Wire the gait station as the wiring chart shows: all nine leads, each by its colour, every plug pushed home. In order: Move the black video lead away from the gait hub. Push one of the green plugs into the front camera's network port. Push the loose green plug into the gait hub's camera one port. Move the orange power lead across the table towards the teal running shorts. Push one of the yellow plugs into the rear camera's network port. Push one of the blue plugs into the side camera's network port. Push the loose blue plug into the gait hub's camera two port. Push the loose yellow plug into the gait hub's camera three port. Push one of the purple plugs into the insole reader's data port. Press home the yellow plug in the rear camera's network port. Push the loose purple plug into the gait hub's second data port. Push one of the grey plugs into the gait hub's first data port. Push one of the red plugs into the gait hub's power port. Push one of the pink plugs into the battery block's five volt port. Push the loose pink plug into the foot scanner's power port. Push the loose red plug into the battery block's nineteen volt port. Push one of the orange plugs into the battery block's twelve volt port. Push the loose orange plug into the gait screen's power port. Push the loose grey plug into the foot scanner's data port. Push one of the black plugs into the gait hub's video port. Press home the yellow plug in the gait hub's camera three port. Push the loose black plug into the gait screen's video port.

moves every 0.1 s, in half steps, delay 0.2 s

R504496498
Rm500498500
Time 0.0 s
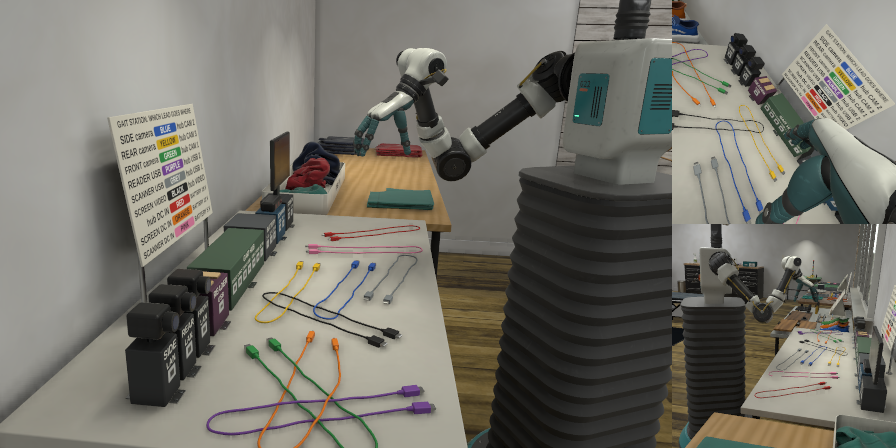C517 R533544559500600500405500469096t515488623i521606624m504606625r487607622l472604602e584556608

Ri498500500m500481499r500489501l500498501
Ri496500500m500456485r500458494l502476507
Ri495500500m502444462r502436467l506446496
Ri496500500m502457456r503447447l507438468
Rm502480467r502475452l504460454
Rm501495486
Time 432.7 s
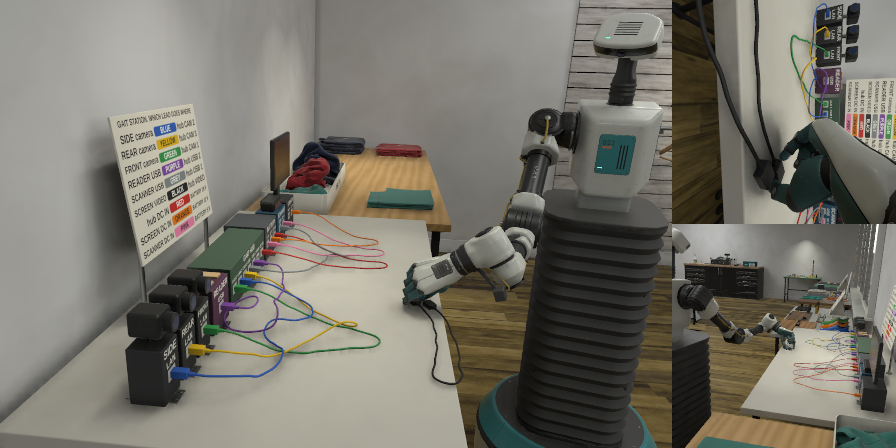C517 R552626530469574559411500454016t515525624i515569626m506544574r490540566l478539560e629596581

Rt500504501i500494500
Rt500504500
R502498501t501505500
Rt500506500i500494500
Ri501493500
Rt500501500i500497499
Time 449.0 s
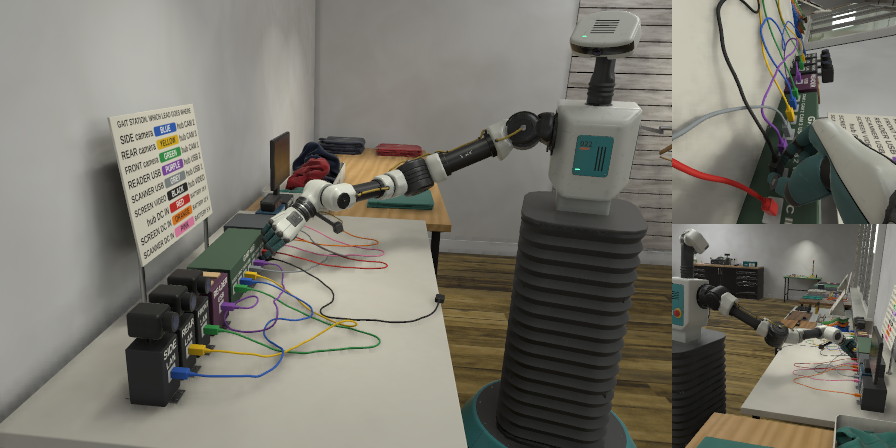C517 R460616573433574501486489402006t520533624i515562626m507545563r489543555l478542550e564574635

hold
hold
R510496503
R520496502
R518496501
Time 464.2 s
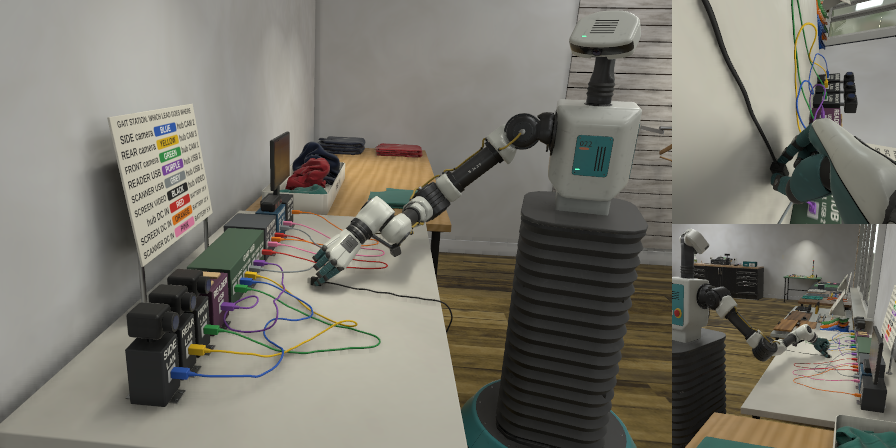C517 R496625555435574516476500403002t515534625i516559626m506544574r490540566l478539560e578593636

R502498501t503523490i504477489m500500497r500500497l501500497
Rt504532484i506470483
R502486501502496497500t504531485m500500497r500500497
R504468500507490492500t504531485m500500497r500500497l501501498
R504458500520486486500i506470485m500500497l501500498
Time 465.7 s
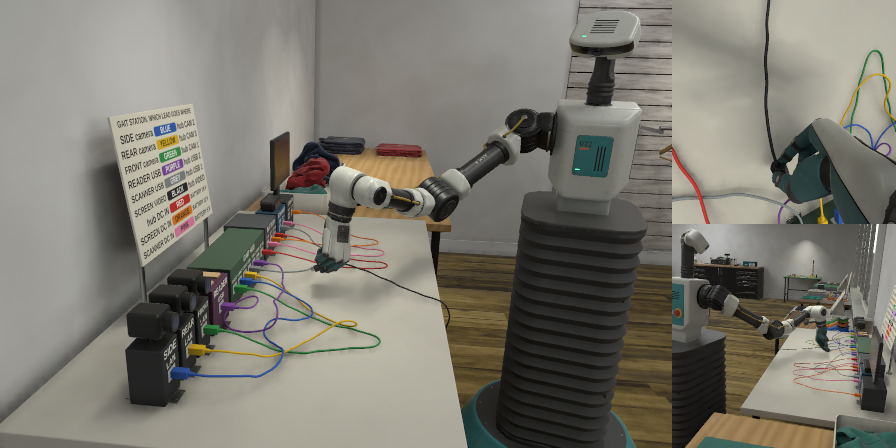C517 R497616554446571545535568435000t515537624i516557626m506544564r490542557l478541552e573581594

R511532501536474505500
R508530502519486506500
R505514503507494504500
hold
hold
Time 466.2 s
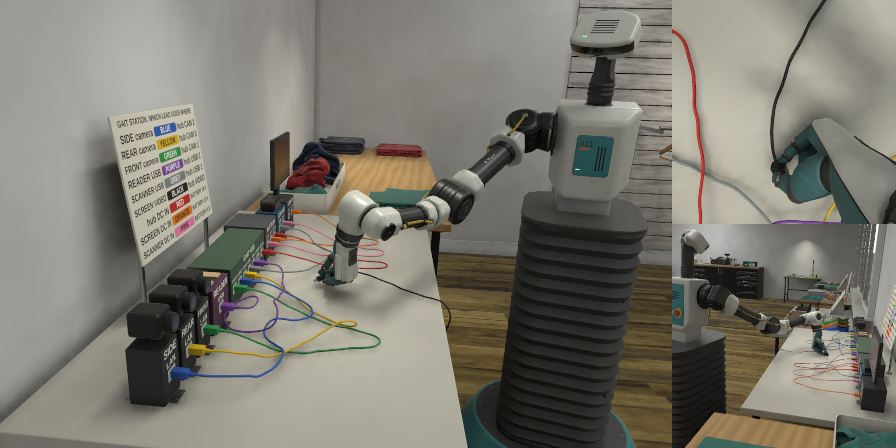C517 R499623554433554551546584471000t515537624i516557626m506544563r490542557l478541552e580579581

hold
hold
hold
hold
R502496504
hold
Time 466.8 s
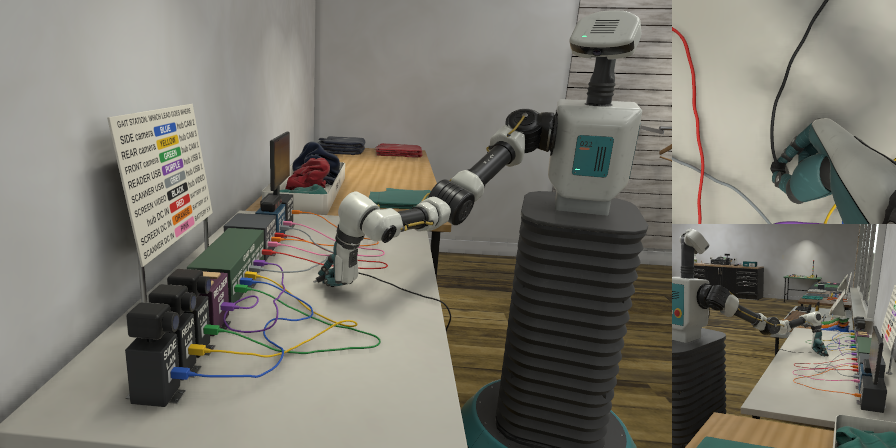C517 R499623555433554551546584471000t515537624i516557626m506544563r490542557l478541552e581579581

hold
hold
Rt503516494i503483493
R504494500502500501500t500499500i500499500
R505494499t500498500i500502500
Rt500496500i499504500
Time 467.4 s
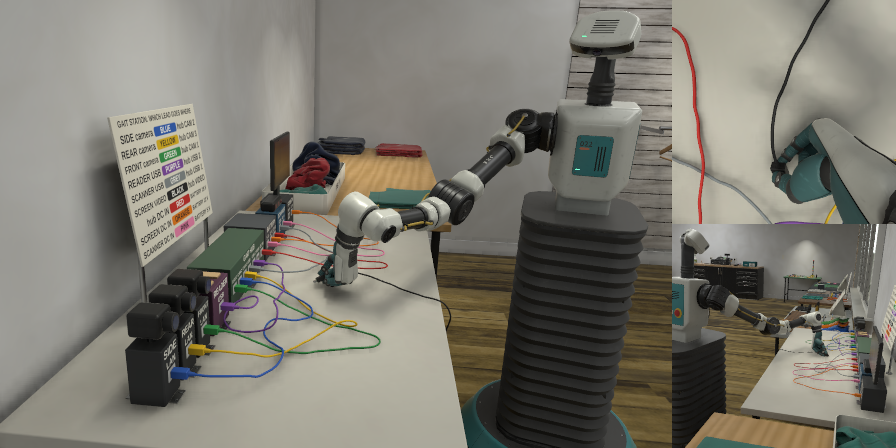C517 R498623555433554551546584471000t515537624i517558626m506544563r490542557l478541552e580579581

R504494498t500494500i499506499m500500502r500499502l500500501
R505494496t500494500i499506499m500497504r500500504l500499504
R506494490t500497500i499503499m500499507r500499503l500499503
R508492486i499501500m500500504r500499506l501498505
R510484483m500500503r500499505
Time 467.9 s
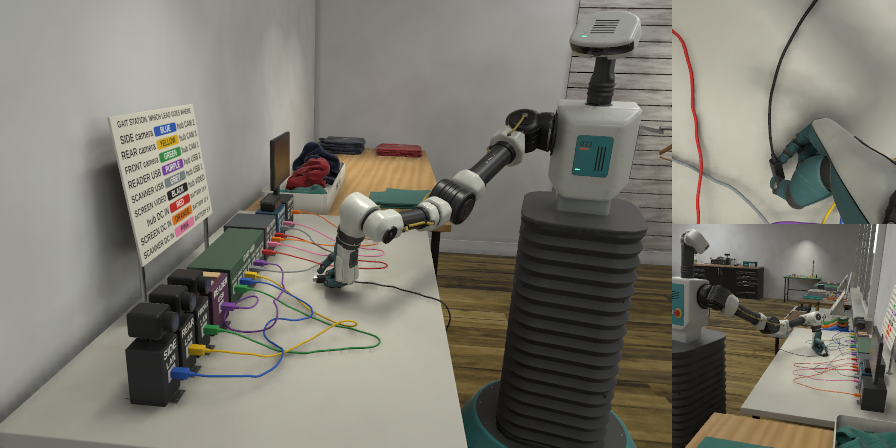C517 R499623553433554551546584472009t515529624i516564625m506543565r490542559l478541554e581578579

R510474483m500502504l501499504
R507454492i500499500r500500502
R503442502m500501504r500500502
R501456505l500500501
hold
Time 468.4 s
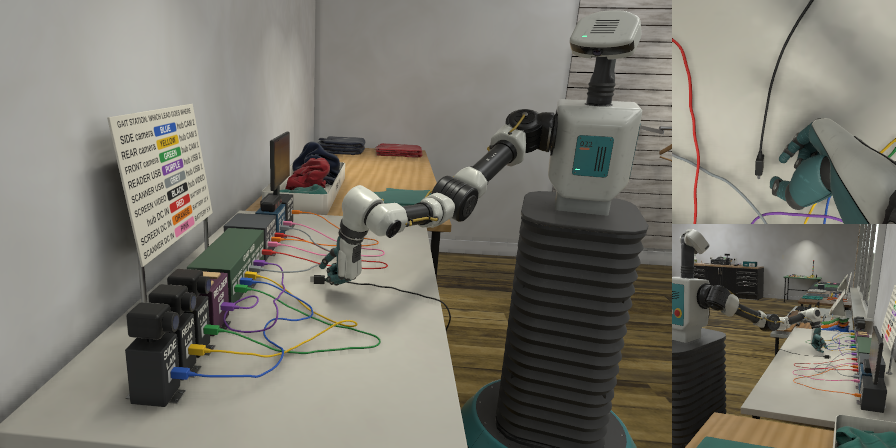C517 R500616550433554551546584472010t515529624i515565625m507544572r490540565l479539559e581576576

Rm500500501
hold
R501494503497502501500t500495500i500504500
R490492513488508498500
R480488523472514496500
R478488527455524498500
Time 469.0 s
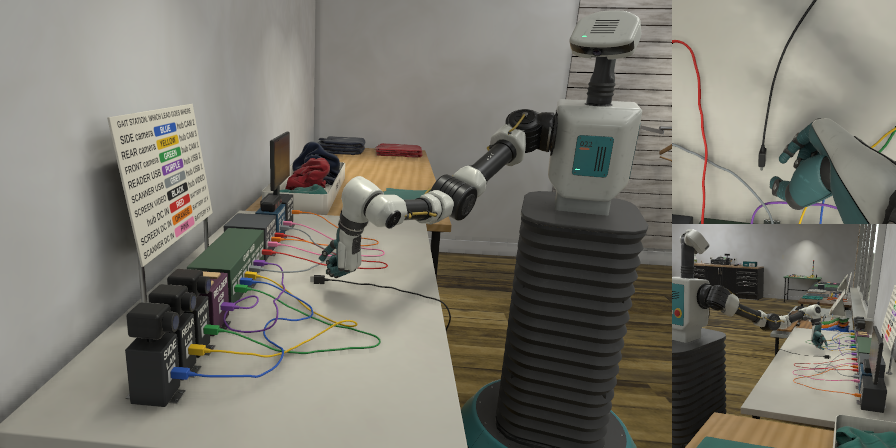C517 R500613550433554551546584471011t515529624i515565625m507544574r490540566l479539560e581575577

R483490522444532501500
R486492520438534504500
R490494517436532507500
R493498517437530513500
R496502516442528517500
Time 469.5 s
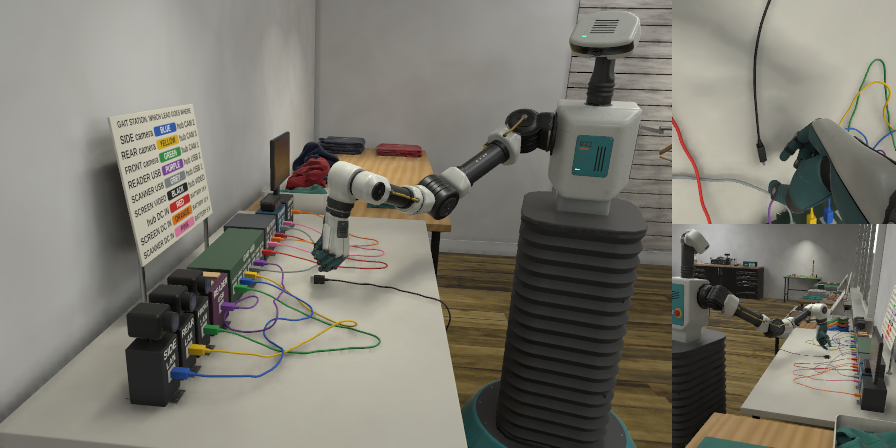C517 R495612555444573539535564432017t515525624i515568625m507544574r490540566l479539560e572580596

R499506513445524519500
R503508511451522518500
R505510507453516514500
R504512505456512512500
R507518504469508510500
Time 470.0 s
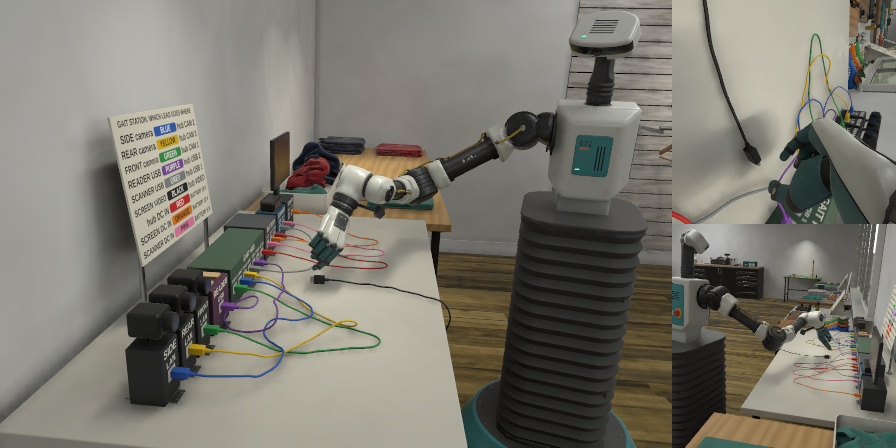C517 R493614557439578514508524403017t515524624i515569625m507544574r490540566l479539560e567579635

R511526501482506508500
R509520500490504506500
hold
hold
hold
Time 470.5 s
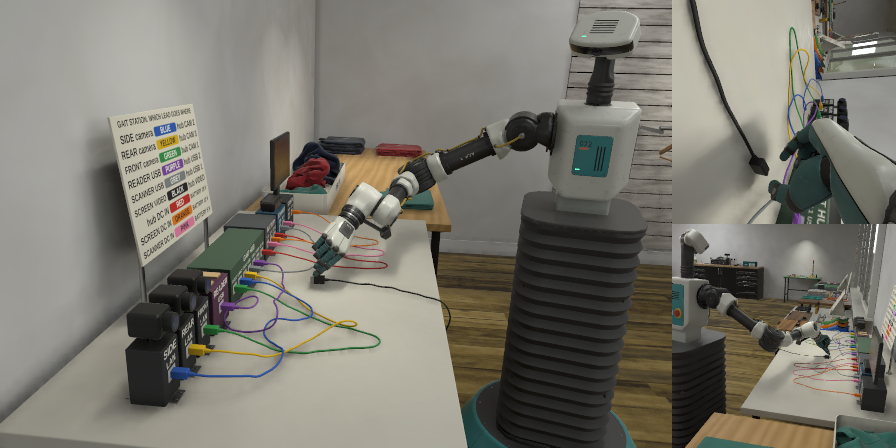C517 R494619557434575500500500400017t515524624i515569625m507544574r490540566l479539560e569576648

hold
hold
R500494500
hold
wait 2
R511504501
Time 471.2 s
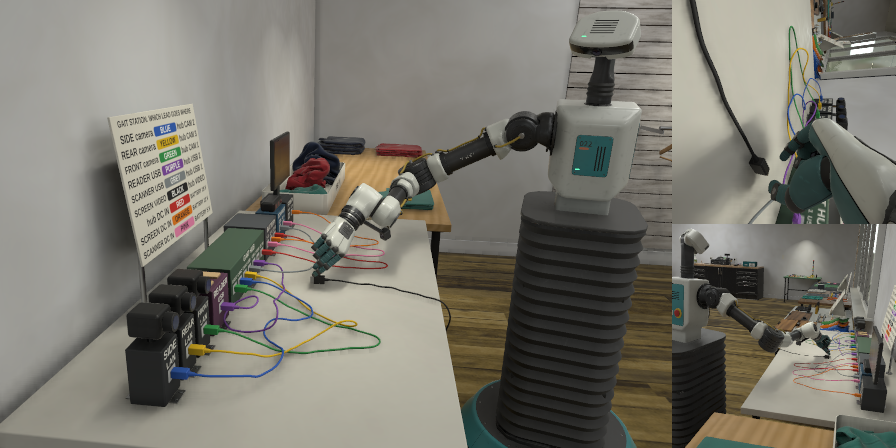C517 R494619557433574500500500400017t515524624i515569625m507544574r490540566l479539560e569576648

R517512503500502500500
R519518504500504500500
R515518502
R511518501502502501500
R504514500
R502506501
